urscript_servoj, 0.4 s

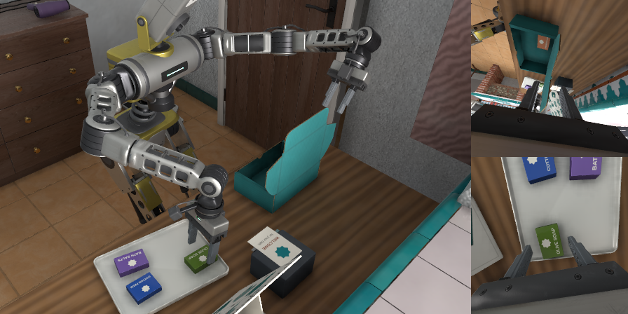R joints 104 44 -116 70 -83 85 -54, 535 -360 54, -4 -17 -99, -97 23 0, 71. L joints 103 16 -72 23 -66 104 -76, 597 151 260, -5 -62 -79, 100 -7 0, 40. Torso joints 331. Base. Camera 1043 -920 928, -47 64 -61, 79 61 3
servoj([1.8115, 0.7622, -2.0195, 1.2152, -1.4475, 1.4749, -0.9357]) # right
rq_move(91) # right
servoj([1.7891, 0.2841, -1.2605, 0.3971, -1.1438, 1.8180, -1.3343]) # left
rq_move(163) # left
set_torso([0.331])
set_base([0.000, 0.000, 0.0000])

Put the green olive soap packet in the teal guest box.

servoj([1.7455, 0.7532, -2.0246, 1.1991, -1.4638, 1.4138, -0.9284]) # right
set_base([0.000, 0.000, 0.0002])
